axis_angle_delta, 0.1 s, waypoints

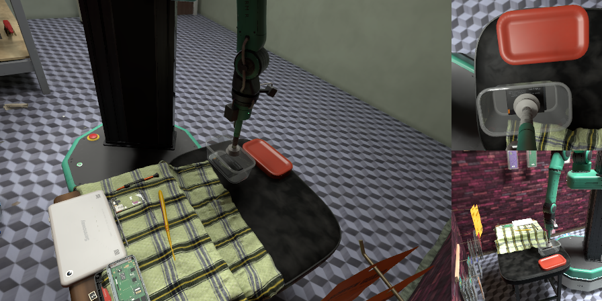R 249 339 514, 0 1 -100, 83 56 0, 40. Camera 825 207 1014, -75 14 -65, 6 99 14

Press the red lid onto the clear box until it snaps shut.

position: -1.6 5.9 2.5; rotation: -0.86 0.51 0.06 0.8
